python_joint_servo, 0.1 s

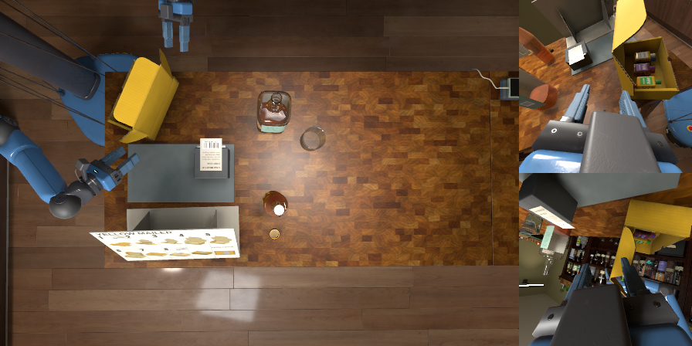R joints 16 25 83 60 -102 77, 607 -168 201, 20 82 -53, -92 -4 -40, 56. L joints 21 23 88 60 -103 -102, 592 210 202, 27 -80 -53, -91 -4 -40, 56. Torso joints 802. Base. Camera 1003 -56 1175, 0 2 -100, 90 44 1
right.servo_j([0.275, 0.443, 1.450, 1.044, -1.772, 1.338])
right.gripper.move(0.056)
left.servo_j([0.366, 0.394, 1.534, 1.049, -1.794, -1.783])
left.gripper.move(0.056)
torso.move(0.802)
base.move(0.000, 0.000, 0.000)

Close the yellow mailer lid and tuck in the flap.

right.servo_j([0.263, 0.435, 1.463, 1.041, -1.761, 1.343])
left.servo_j([0.357, 0.381, 1.552, 1.049, -1.781, -1.776])
